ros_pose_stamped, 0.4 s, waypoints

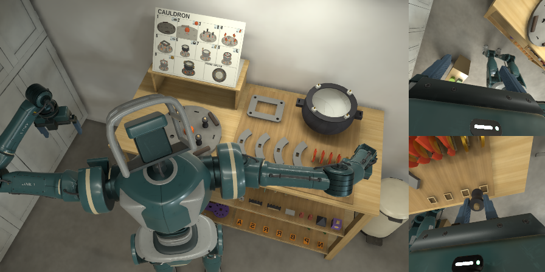R 118 -717 115, -1 1 -100, -39 -92 0, 29. L 298 363 403, 0 0 -100, 0 -100 0, 110. Base. Camera -483 -111 1469, 55 -3 -84, -10 -99 -4
right_pose: {position: {x: 0.1176, y: -0.7173, z: 0.1151}, orientation: {x: -0.980, y: 0.198, z: 0.004, w: 0.003}}
right_gripper: {position: 0.0286}
left_pose: {position: {x: 0.2983, y: 0.3635, z: 0.4028}, orientation: {x: -1.000, y: -0.001, z: 0.000, w: 0.000}}
left_gripper: {position: 0.1100}
base: {forward: 0.0000, left: 0.0000, turn_left: 0.000}

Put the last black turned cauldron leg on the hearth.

right_pose: {position: {x: 0.2234, y: -0.6244, z: 0.1589}, orientation: {x: -0.980, y: 0.198, z: 0.004, w: 0.003}}
right_gripper: {position: 0.0003}
left_pose: {position: {x: 0.2987, y: 0.3636, z: 0.4027}, orientation: {x: -1.000, y: -0.001, z: 0.000, w: 0.000}}
